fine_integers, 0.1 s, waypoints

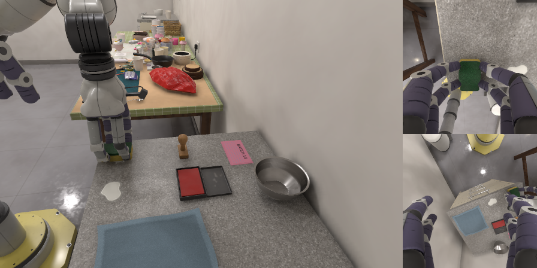R 716 -206 1175, 0 0 -100, -6 100 0, 202, tips 30 -117 235, 29 116 235, -29 116 235, -29 -116 235. L 740 106 903, 1 0 -100, 42 -91 0, 49, tips 29 37 234, 29 -38 233, -29 -38 234, -29 38 234. Camera 1126 -365 1352, -19 80 -57, 97 26 4
71585,-20569,117481,996,-31395,-4,20170,2951,-11659,23465,2948,11636,23472,-2948,11636,23472,-2948,-11635,23473,74006,10618,90252,-30662,-6773,-138,4935,2947,3710,23427,2948,-3785,23343,-2948,-3771,23367,-2948,3792,23368

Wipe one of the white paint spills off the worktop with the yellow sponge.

71555,-20573,117543,997,-31401,-3,20170,2951,-11659,23465,2948,11634,23473,-2948,11634,23473,-2948,-11634,23473,73996,10623,89552,-30642,-6827,-15,3363,2947,3521,23393,2948,-3464,23274,-2948,-3322,23278,-2948,3347,23278
